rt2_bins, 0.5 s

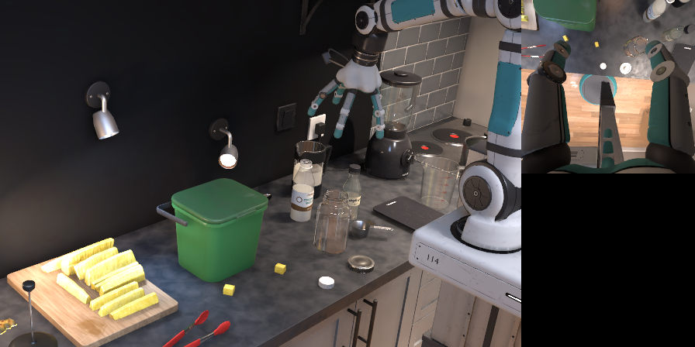R -40 -445 476, -4 -18 -98, -67 73 -10, 158, tips 0 -90 147, 85 -28 147, 53 73 147, -53 73 147, -85 -28 147. Camera 1300 530 1041, -67 -62 -41, -70 71 7

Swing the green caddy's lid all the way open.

0 143 124 100 120 146 198 0 128 128 128 128 128 128 128 128 128 128 128 128 128 128 128
